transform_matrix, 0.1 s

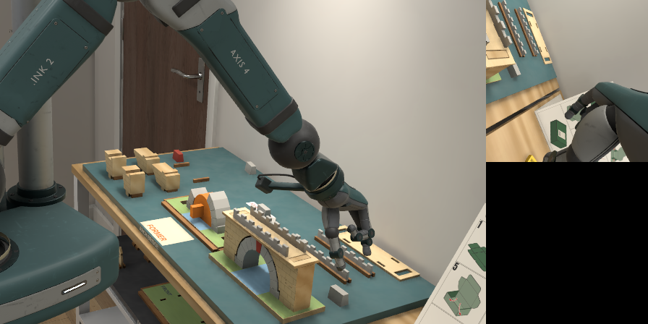R 301 538 217, 35 1 -94, -2 100 0, 38, tips 15 10 124, 15 83 125, 7 43 74. Base. Camera 848 -320 732, -64 68 -35, 71 70 7
matrix: -0.938 -0.016 0.347 0.301 -0.013 1.000 0.010 0.538 -0.347 0.005 -0.938 0.217; gripper: 0.038; thumb: 0.015 0.010 0.124; index: 0.015 0.083 0.125; middle: 0.007 0.043 0.074
base: 0.000 0.000 0.000

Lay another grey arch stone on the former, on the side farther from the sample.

index: 0.015 0.084 0.126
base: 0.000 0.000 0.120
